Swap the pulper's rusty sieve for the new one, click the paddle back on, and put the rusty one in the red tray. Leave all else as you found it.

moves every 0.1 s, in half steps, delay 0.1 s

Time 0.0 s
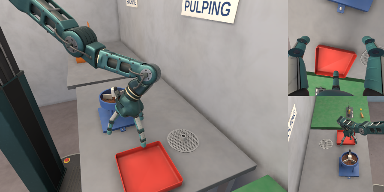C531 R485611370500600500600500507148t500416653i573542653m427542653e445532396

hold
R504496499502494498500t500506500i495497500m505497500
R512490500505482495500t500512500i490494500m510494500
R520482499511466492500t500511500i490494500m510494500
R526472500516450489500t500509500i491495500m509495500
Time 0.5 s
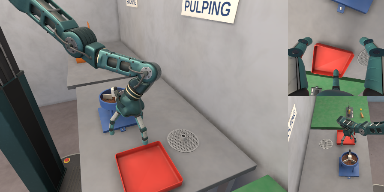C531 R487609370502600503599497516134t500425653i565538653m435538653e445533396

R524466500520438488500t500506500i491495500m509495500
R519462503520432488500t500505500i491495500m509495500
R509458507519428491500t500505500i491495500m509495500
R502456512517426493500t500507500i491495500m509495500
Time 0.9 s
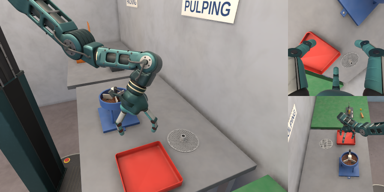C531 R492602371505598520580484557112t500433653i554531653m446531653e443535396

R495454517515426493500t500508500i491495500m509495500
R491452522513426494500t500508500i490494500m510494500
R489446530507426493500t500508500i490494500m510494500
R488440538501424492500t500508500i490494500m510494500
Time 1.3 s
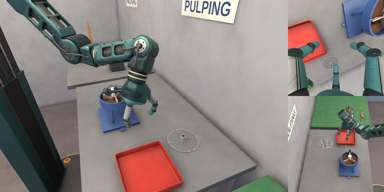C531 R491591375496595530538473589088t500443653i543525653m457525653e440539398

R484440549496426488500t500508500i489494500m511494500
R478438561492426487500t500509500i489494500m511494500
R467444572487428486500t500512500i495497500m505497500
R461454580485428484500t500512500i495497500m505497500
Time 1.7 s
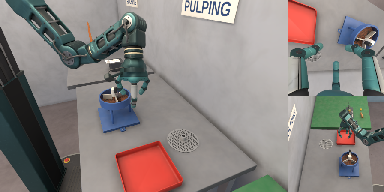C531 R487578386490597521483478596062t500453653i531518653m469518653e434547406

R450468589485428482500t500513500
R443484595485428484500t500506498i490494497m510494497
R435502598488428488500t500519493i474485488m526485488
R432518601492428489500t500505499i496497499m504497499
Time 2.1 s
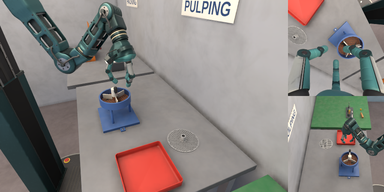C531 R476573405495600505434493575042t500467652i524514651m476514651e420557417

R438524587497438492500t500499502i508505503m492505503
R448524567499450496500
R465524542500468498500
R481526521500484500500
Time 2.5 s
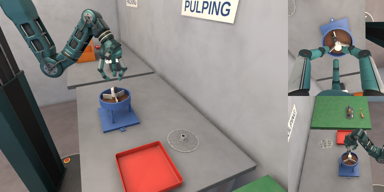C531 R463577422500600500409500541042t500470652i525514652m475515652e400563423

R493520509502494500500t500499500
R501510504502498500500
R500502500
hold
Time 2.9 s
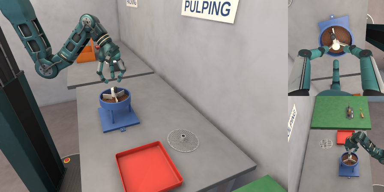C531 R462581424500600500407500536045t500469652i527515652m473515652e395564423

hold
R500504500
R500518500e500518500
R500536500e500536500
R500548500e498544500
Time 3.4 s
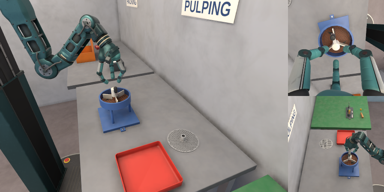C531 R462582424500600500407500536046t500469652i527515652m473515652e394566423

R502550500e496544499
R500546500e498542500
R500542500e500542500
R500536500e504542501
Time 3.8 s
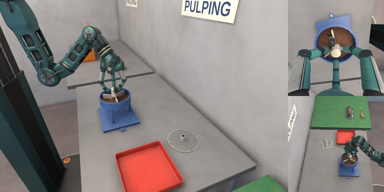C531 R462593424500600500407500536046t500469652i527515652m473515652e394575423

R500524500e508536501
hold
hold
hold
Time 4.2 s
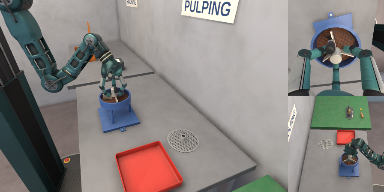C531 R462598424500600500407500536046t500469652i527515652m473515652e395582423

hold
hold
Rt500504500i496498500m504498500
Rt500510500i491495500m509495500
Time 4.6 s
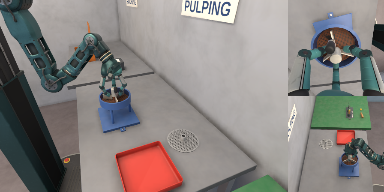C531 R462598424500600500407500536045t500469652i527515652m473515652e395582423

Rt500512500i489494500m511494500
Rt500512500i489494500m511494500
Rt500507497i491495496m509495496
Rt500518490i477487485m524486484
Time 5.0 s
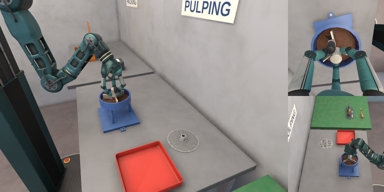C531 R462598424500600500407500536025t500479654i518510654m482511654e395582423

Rt500527483i468482474m533481473
Rt500525485i470483477m531482476
R498494500
R498484500
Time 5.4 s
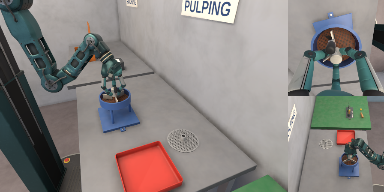C531 R462598424500600500407500536022t500481652i516509652m483510652e394582423

R498472500t500528483i467481473m534480473
R498460500i466480472m535480472
R500460500t500524486i470483477m530482477
R500452500
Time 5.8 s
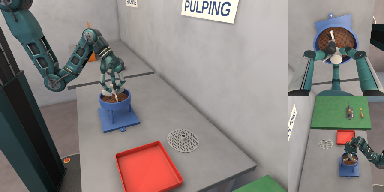C531 R462593424500600500407500536022t500481651i516509652m483510652e398581423

R505450503
R514462512500496500500t500525485i468482475m532481475
R526478524500492500500t500529482i465480471m536479470
R543484541500490502500t500532479i462478466m539478465
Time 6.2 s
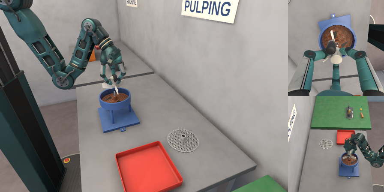C531 R464584425501600500406501535022t500481651i516509652m483510652e407579425

R558488557500488502500t500533478i461477463m540477463
R572494569500488500500
R579504574500488498500
R579516574500488498500
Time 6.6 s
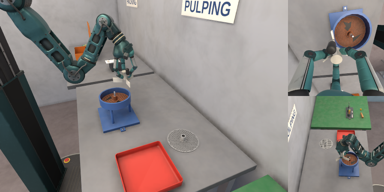C531 R477582438499600500404500526021t500481651i516509651m483510651e418575430

R572532569502490498500
R563552560502494498500
R553570548502496498500
R538590536502496498500
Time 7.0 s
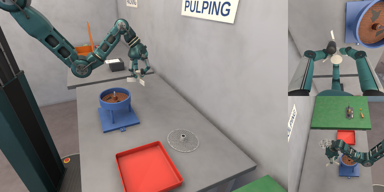C531 R493593453499600500402499520021t500481651i516509651m483510651e424570437

R526602524
R514608512
R507602505
R500588502
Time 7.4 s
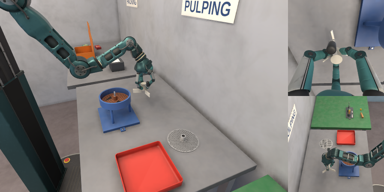C531 R497612457499600500402499519021t500481651i516509651m483510651e422572437

R498568500
R500544498
R500528498500500500500
R500512498t500531479i461478465m539478465
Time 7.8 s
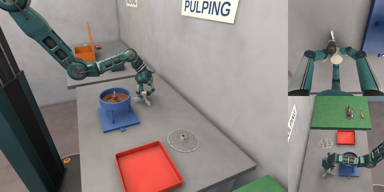C531 R498625457500600500402500519021t500481651i516509651m483510651e419573436

Rt500526484i466481473m534481473
Rt500523487i470483478m530483478
hold
R500500500t500514493i480489488m520489488
R500502500t500503499i496498499m504498499
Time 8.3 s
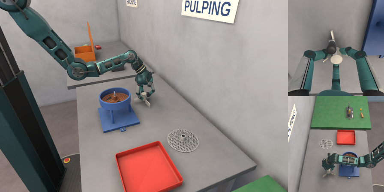C531 R497626457500600500402500519022t500481651i517510652m483510652e419573436

Rt500499500i501500500m499500500
R500502500t500499500
Rt500499499i501501499m499500499
Rt500498500i501501500m499501500
R500494500t500492500i508504500m493504500
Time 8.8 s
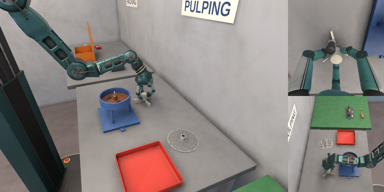C531 R498626457500600500402500519027t500478651i519511652m481511652e419573436

R498476500t500490500i509505500m491505500
R498454500t500494500i507504500m493504500
R498428498t500498501
R490412491t500500501
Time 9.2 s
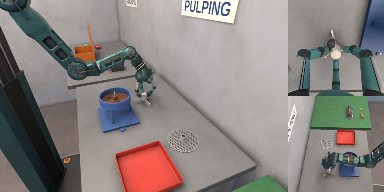C531 R497619457500600500402500519045t500469651i527515652m473516652e419573436

R476412476500504500500
R459420460500508500500
R442432445500510502500
R432444434498512502500
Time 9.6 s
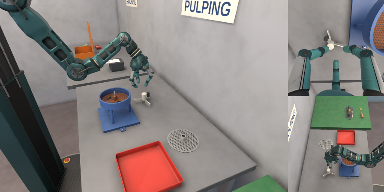C531 R491601451501600501403501522046t500469652i527516652m473516652e419573435

R427456429498514502500
R425468427498516502500
R423480426500518502500
R425492429500518502500
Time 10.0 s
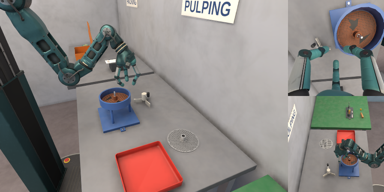C531 R475592436501600500405501532046t500469652i527516652m473516652e412577429

R437500440498518502500
R454508455498514502500
R471522474498508502500
R488538488498504500500
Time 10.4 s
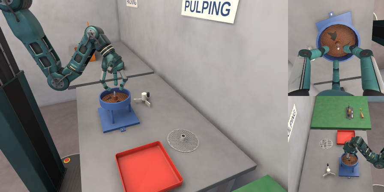C531 R463592425500600501410500543046t500469652i527516652m473516652e401580424

R497552496
R500554500500502500500
R500544500
R498528500
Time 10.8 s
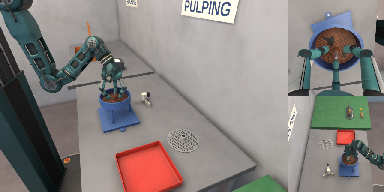C531 R462603424500600500410500544046t500469652i527516652m473516652e393582423

R500512500
hold
R500500500
hold
Rt500504500i497498500m503498500
Rt500510500i492495500m508495500
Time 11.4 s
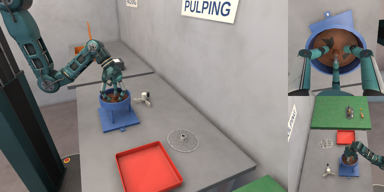C531 R462605424500600500410500544046t500469652i527516652m473516652e391582422

Rt500512500i491495500m509495500
Rt500512500i490494500m510494500
Rt500505500i491495500m509495500
Rt500501500i496498500m504498500
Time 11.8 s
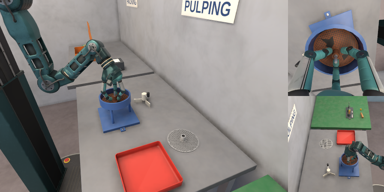C531 R462605424500600500410500544025t500481653i519511652m481511652e391582422

Rt500501500
Rt500509496i492495495m509495495
Rt500518491i481489488m519489488
Rt500524486i473484480m527484480
R500492500
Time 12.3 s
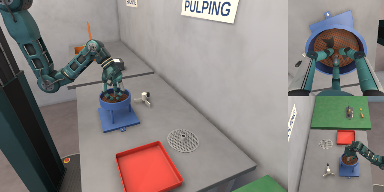C531 R462605424500600500410500544016t500484652i514508652m486508652e391582423

R500478500i475485482
R500458500
R498440500
R500432502
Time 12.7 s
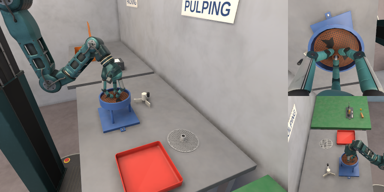C531 R462601424500600500410500544014t500485651i513508651m486508651e393582423

R506444501
R516464499
R536484496
R560496496
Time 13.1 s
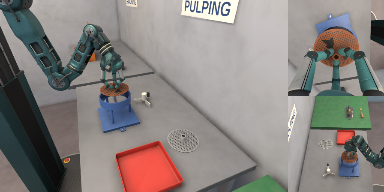C531 R463589424500600500410500544014t500486651i513508651m486508651e403580424

R584502494500502500500
R600504493500504500500
R609504494
R610508494500502498500
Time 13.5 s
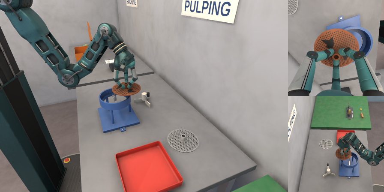C531 R480589423499600500411499546014t500486651i513508651m486508651e416576425

R608514492500502498500
R598526490500504498500
R577540489
R553556491
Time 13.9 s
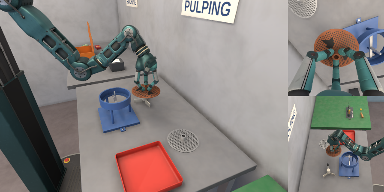C531 R503593421499600500412499547014t500486651i513508651m486508651e431568425

R531574493500502498500
R517592493
R509604494
R506604497
